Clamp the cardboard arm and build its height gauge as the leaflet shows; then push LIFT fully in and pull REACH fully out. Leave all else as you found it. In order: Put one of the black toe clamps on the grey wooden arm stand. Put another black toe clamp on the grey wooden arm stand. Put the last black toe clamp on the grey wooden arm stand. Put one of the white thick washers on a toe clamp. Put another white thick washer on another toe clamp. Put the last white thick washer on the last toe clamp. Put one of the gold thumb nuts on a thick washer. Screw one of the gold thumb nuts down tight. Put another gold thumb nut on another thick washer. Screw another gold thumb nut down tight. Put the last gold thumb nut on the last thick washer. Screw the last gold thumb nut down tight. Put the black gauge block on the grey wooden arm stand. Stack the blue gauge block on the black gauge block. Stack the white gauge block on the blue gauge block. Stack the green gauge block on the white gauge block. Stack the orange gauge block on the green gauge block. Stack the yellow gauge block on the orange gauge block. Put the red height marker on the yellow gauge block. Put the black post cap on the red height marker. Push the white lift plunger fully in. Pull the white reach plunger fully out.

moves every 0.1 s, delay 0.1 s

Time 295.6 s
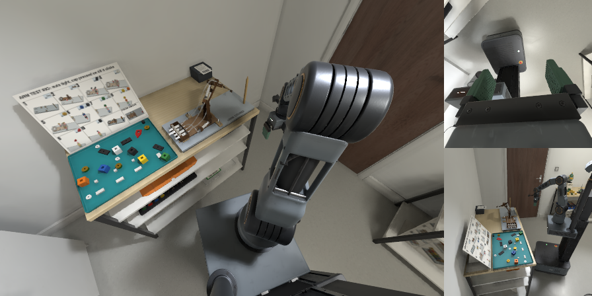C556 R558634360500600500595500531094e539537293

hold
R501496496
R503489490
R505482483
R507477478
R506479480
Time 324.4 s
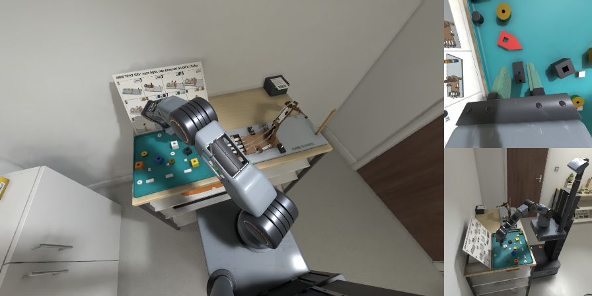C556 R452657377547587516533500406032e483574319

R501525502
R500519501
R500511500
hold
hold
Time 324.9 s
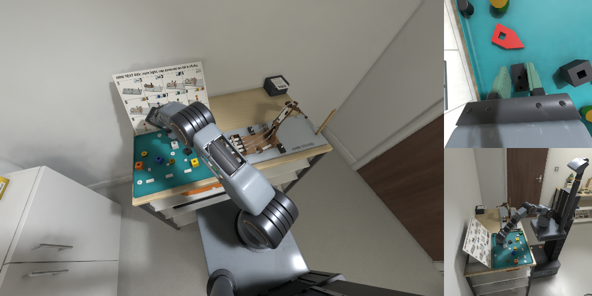C556 R452667378547587516533500406031e482580321

hold
R501501500500500500469
hold
hold
R500500500500500500500
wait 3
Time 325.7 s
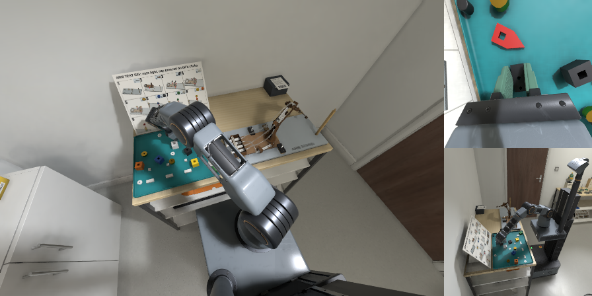C556 R452667378547587517533500406023e482579321

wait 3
R501490500
R502480500
R511477501500505500500
R522481502500511500500
R536479505500520500500
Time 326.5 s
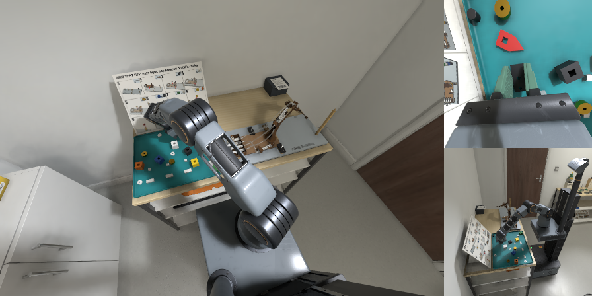C556 R454660378547587516531500405023e484575320

R546475506500528500500
R554474507500531500500
R556476508500530500500
R558478509500529500500
R559480510499528500500
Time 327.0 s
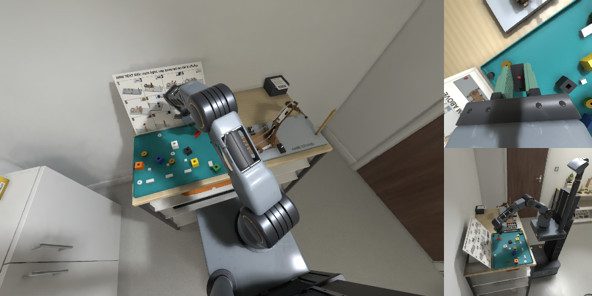C556 R478648382549587493485501401023e497567324

R560483510499527499500
R560486510500526499500
R561490510500526500500
R562494510500527500500
R562499510500527500500
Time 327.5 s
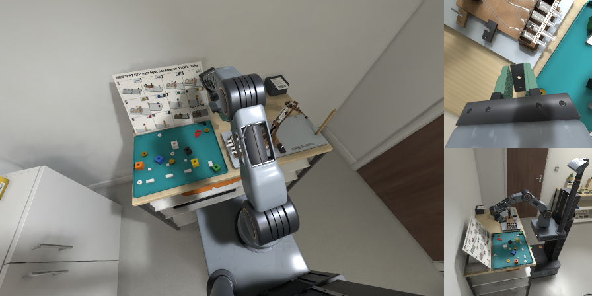C556 R510640388539587470439500421023e515563329

R560503508500526499500
R561508506500526499500
R561513504500525500500
R557518500500519500500
R550520496500513500500
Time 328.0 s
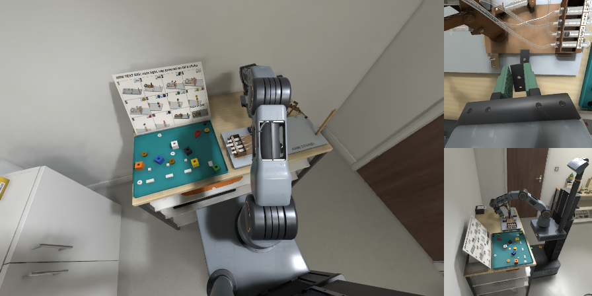C556 R542643393520587454409500459023e533569336

R538518495
R525514495
R511508497500500499500
hold
R500500500
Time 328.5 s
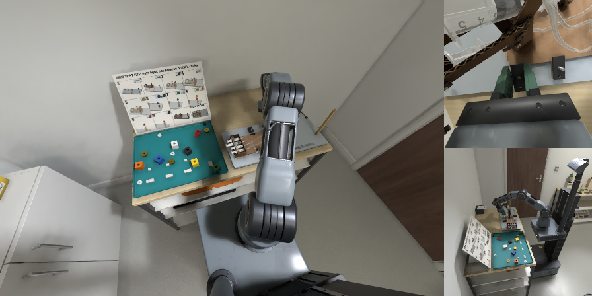C556 R560651391515587452405500470023e543573338

hold
hold
R499502500
R499504500
R499506500501499500500
R500506500
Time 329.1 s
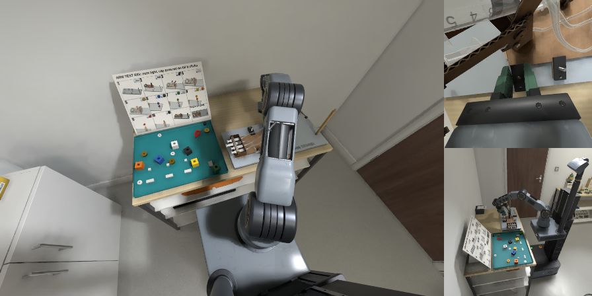C556 R559652391515587453405500470023e542574338

R500505500
R500505500
R500506500
R500506500
R500506500
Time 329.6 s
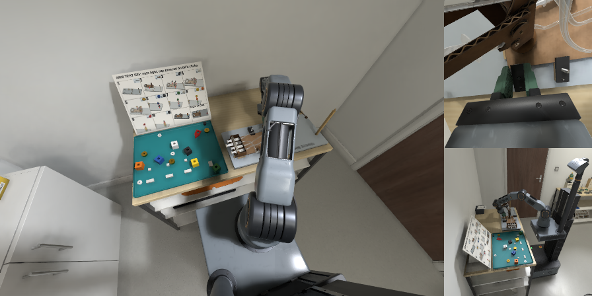C556 R559655391515587453405500469023e542574339

R500506500
R500506500
R500505500
R500505500
R500506500
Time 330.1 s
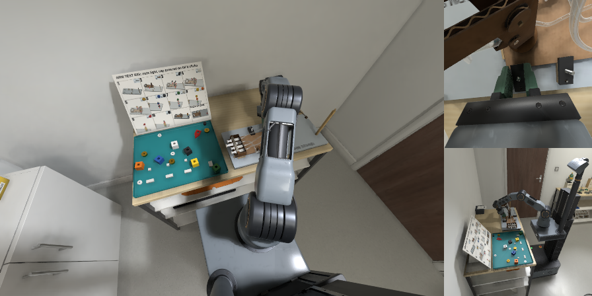C556 R559658391515587453405500469023e543576340

R500506500
R500506500
R500505500
R500503500
hold
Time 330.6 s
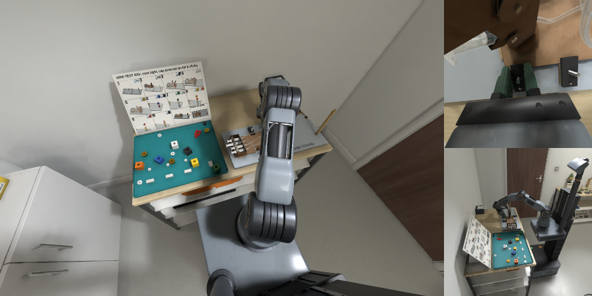C556 R559661391515587453405500469023e543578341

hold
R500501500500500500515
R500501500500500500509
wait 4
R500500500
hold
hold
R500488500
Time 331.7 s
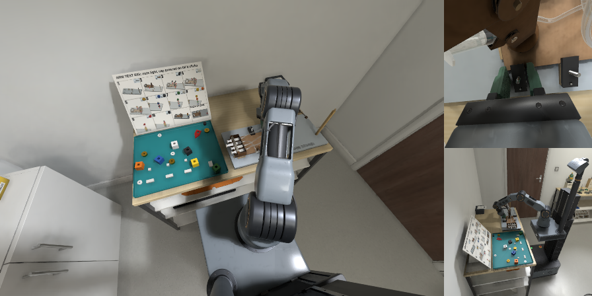C556 R559661391515587453405500469032e543578341

R498475500500500500496
R488464500501497500500
R476461500501493501500
R460466500503487501500
R449477499504482502500
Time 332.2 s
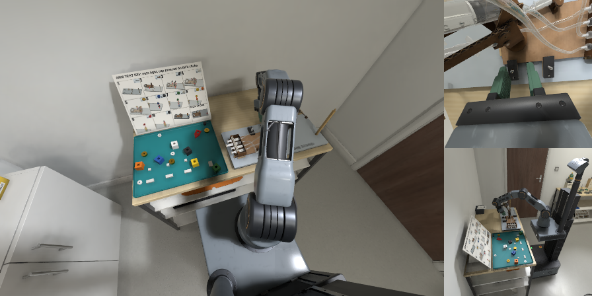C556 R553646391518588456407500463030e540570337

R442488497505479503500
R440495497505478504500
R440501495505477504500
R439504494505477504500
R440506492504477505500
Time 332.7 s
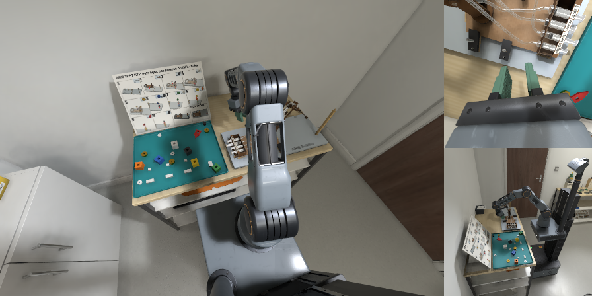C556 R522642388527592473429500429028e524559328

R441507491504476506500
R441509488504475506500
R441509484503474507500
R443509481502472508500
R446508478502471509500
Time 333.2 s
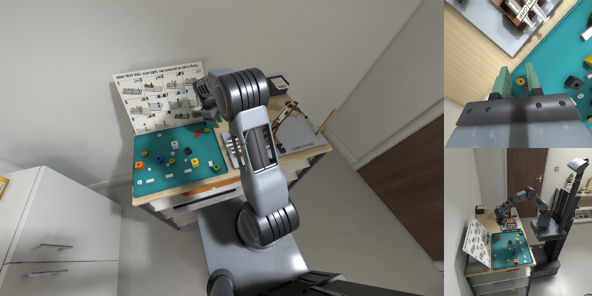C556 R488647380524597493473500404028e509555319

R449507473501468509500
R453506469500466510500
R455506467499465511500
R456506466498465510500
R454509468497469508500
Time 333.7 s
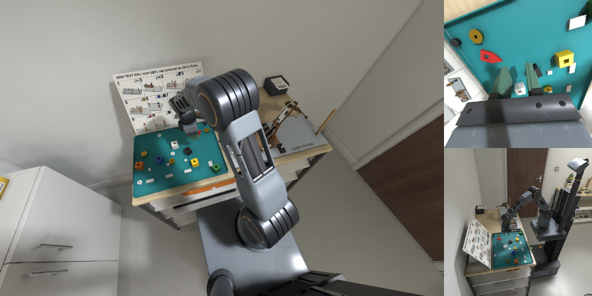C556 R465650365509600503528500404028e504551311

R450514471497475507500
R450518478497484505500
R453518485498491503500
R464516491
R476511496
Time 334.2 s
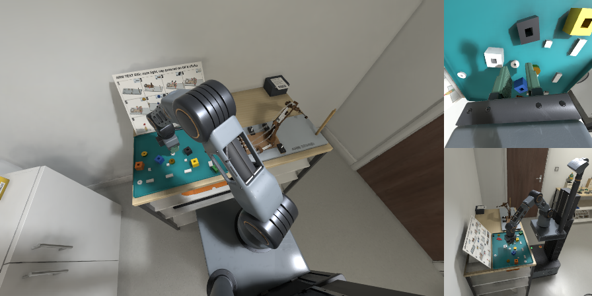C556 R439658352500600500558500419028e491558308

R488505499
hold
hold
hold
hold
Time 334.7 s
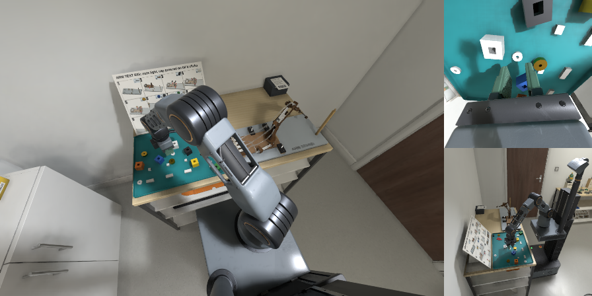C556 R436660351500600500558500418028e489559308

R501512500500499500500
R502522500
R502525500
R501520500
R500511500
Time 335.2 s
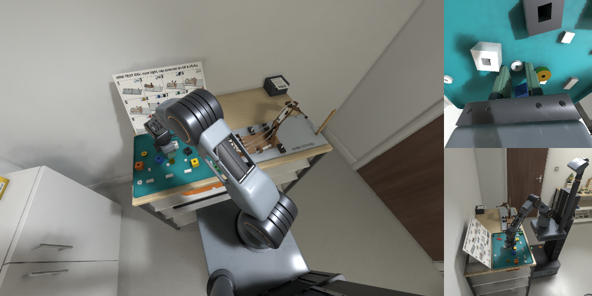C556 R437668351500600500559500419028e487563310

hold
hold
R500502500500500500472
hold
hold
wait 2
